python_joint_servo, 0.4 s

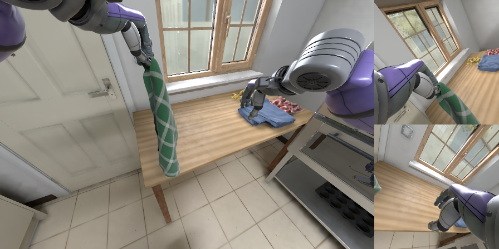R joints 99 60 -61 126 56 -86 59, 500 -202 1145, 16 0 -99, 99 1 16, 46, tips 15 16 125, 21 78 126, 4 78 125, -13 78 122. L joints 124 50 -67 123 64 -81 63, 496 99 1292, 37 -16 -91, -90 17 -40, 0, tips 15 -46 121, 17 -56 125, 3 -52 123, -12 -49 122. Torso joints 475. Base. Head 0 40. Camera 149 0 1374, 77 0 -64, 0 -100 0
right.servo_j([1.731, 1.049, -1.059, 2.192, 0.979, -1.509, 1.026])
right.gripper.move(0.046)
right.move_thumb(0.015, 0.016, 0.125)
right.move_index(0.021, 0.078, 0.126)
right.move_middle(0.004, 0.078, 0.125)
right.move_ring(-0.013, 0.078, 0.122)
left.servo_j([2.159, 0.875, -1.163, 2.141, 1.121, -1.412, 1.095])
left.gripper.move(0.000)
left.move_thumb(0.015, -0.046, 0.121)
left.move_index(0.017, -0.056, 0.125)
left.move_middle(0.003, -0.052, 0.123)
left.move_ring(-0.012, -0.049, 0.122)
torso.move(0.475)
base.move(0.000, 0.000, 0.000)
head.move(0.002, 0.698)

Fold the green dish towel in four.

right.servo_j([1.732, 1.047, -1.059, 2.192, 0.978, -1.510, 1.027])
left.servo_j([2.159, 0.877, -1.163, 2.141, 1.122, -1.412, 1.094])
left.move_thumb(0.018, -0.066, 0.111)
left.move_index(0.020, -0.038, 0.117)
left.move_middle(0.004, -0.047, 0.121)
base.move(0.001, -0.065, 0.101)
head.move(0.002, 0.697)
